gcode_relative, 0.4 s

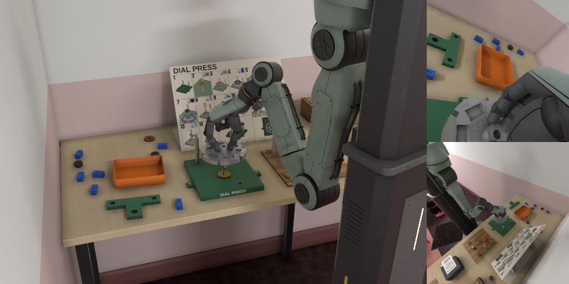R 448 94 907, 0 0 -100, 71 70 0, 21, tips 18 35 148, 31 74 149, 7 77 150, -13 52 68. Base. Camera -611 769 1588, 76 -46 -47, -52 -85 -1

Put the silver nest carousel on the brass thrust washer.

G91 G1 X-4.9 Y0.6 Z-30.4 A-0.3 B-1.7 C-1.3 S6.4
